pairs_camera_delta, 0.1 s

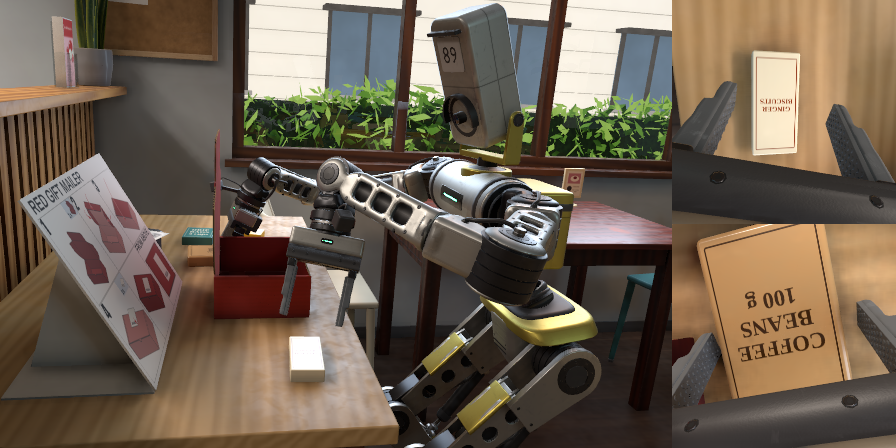R -264 66 1327, -48 87 11, -24 -25 94, 110. L -35 133 848, -21 96 -17, -98 -20 4, 73. Base. Camera 424, 5 -97 -25

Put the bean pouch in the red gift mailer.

R: position x=+0 y=+0 z=+0 grip=-36 | base forward=+0 left=+0 turn_left=+0.0
